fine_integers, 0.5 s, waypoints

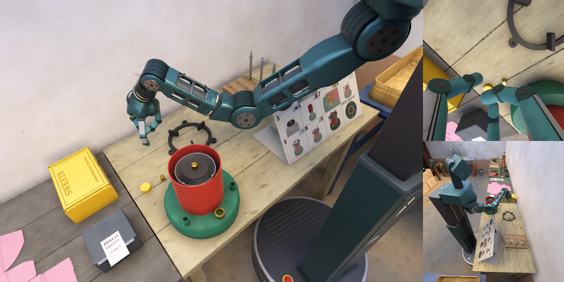R 391 498 150, -1 10 -99, -84 -53 -5, 36, tips 0 -27 152, -9 -5 134, -35 20 153. Base. Camera -246 546 707, 64 -27 -72, -47 -88 -9
39063,49751,15035,-26759,14679,838,3590,0,-2734,15235,-934,-539,13362,-3518,2031,15268,0,0,0

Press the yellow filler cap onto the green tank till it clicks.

32280,56005,6483,-28275,9578,2004,3525,0,-2730,15236,-948,-530,13438,-3489,2030,15267,-8,0,-1
